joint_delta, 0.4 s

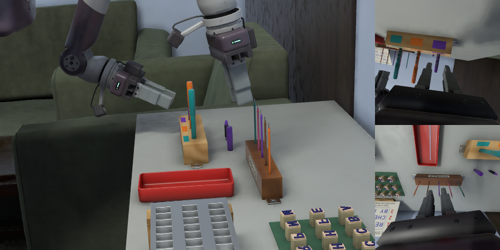R joints 8 41 29 90 0 8 -10, 494 -248 165, 20 -3 -98, -3 100 -3, 20. L joints -22 60 63 80 0 -88 0, 413 43 92, 84 -34 -43, 38 93 -1, 30. Torso joints 825. Base. Camera 165 -1286 466, 20 93 -31, 97 -23 -6

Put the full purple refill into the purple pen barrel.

R493626406341495728416500 L500500501500500499500500 B500500500
